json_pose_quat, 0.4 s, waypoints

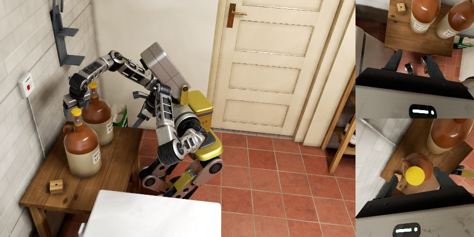R 514 -129 1002, 11 -32 -94, -95 -32 0, 92. L 272 71 1021, 43 -29 -85, -56 -83 0, 62. Base. Camera 638 1208 1984, -35 -70 -62, -91 41 5
{"right": {"position": [0.514, -0.129, 1.002], "rotation": [0.101, 0.801, -0.573, 0.141], "gripper": 0.092}, "left": {"position": [0.272, 0.071, 1.021], "rotation": [0.079, 0.921, -0.281, 0.259], "gripper": 0.062}, "base": [0.000, 0.000, 0.000]}

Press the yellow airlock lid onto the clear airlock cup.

{"right": {"position": [0.510, -0.124, 1.027], "rotation": [0.101, 0.799, -0.577, 0.139], "gripper": 0.093}, "left": {"position": [0.272, 0.071, 1.022], "rotation": [0.078, 0.920, -0.281, 0.260]}, "base": [0.000, 0.000, -0.001]}
